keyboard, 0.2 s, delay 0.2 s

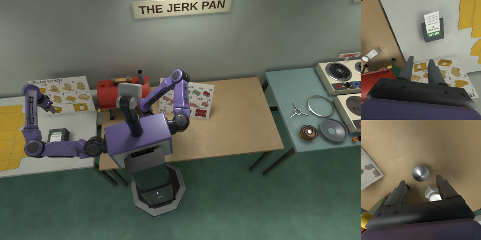R -251 1487 828, 0 100 0, -42 0 -91, 76. L -843 1209 740, 0 100 0, -95 0 30, 38. Base. Camera 1591, 0 88 48, 100 0 0

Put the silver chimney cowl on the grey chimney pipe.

R> f3
